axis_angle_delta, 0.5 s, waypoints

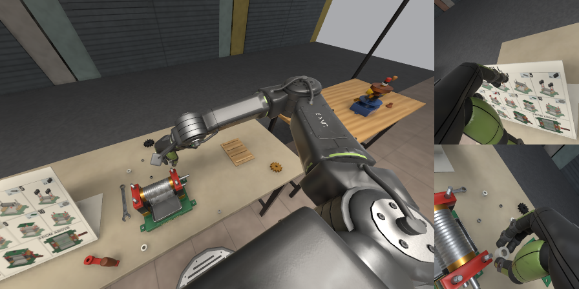R 442 -34 999, 1 3 -100, 86 51 3, 12, tips 15 33 124, 24 60 125, 6 61 125, -11 43 56, -22 42 51. L 413 336 1153, 0 0 -100, -83 -56 -1, 96, tips 15 10 123, 24 -103 125, 6 -104 125, -10 -40 66, -21 -40 59. Base. Head -28 47. Camera 92 -37 1422, 60 -32 -73, -47 -88 0

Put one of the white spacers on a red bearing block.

right position: -0.4 0.0 -0.3; rotation: -0.36 0.93 0.11 0.5; gripper: 0.0; thumb: 0.1 0.8 -0.2; index: -0.1 -0.5 -0.1; middle: 0.0 -0.3 -0.1; ring: 0.0 0.0 0.0; little: 0.1 0.0 0.0
left position: 0.1 0.1 -0.1; rotation: 0.99 0.15 0.01 0.1; index: -0.1 -0.1 -0.1; middle: 0.0 -0.1 0.0; ring: 0.0 0.0 0.0; little: 0.0 0.0 0.0
base: 0.0 0.0 0.0
